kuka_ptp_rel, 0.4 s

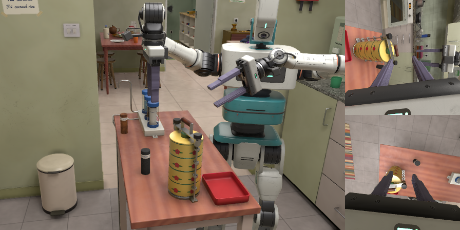R joints 124 44 -104 56 105 -112 84, 520 -406 350, 0 0 -100, -95 -31 0, 60. L joints 105 16 -88 104 66 -37 -42, 475 -202 348, 41 -81 -43, 24 -36 90, 60. Torso joints 387. Base. Camera 1557 -257 682, -93 -7 -36, -9 100 3

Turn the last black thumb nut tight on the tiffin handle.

END
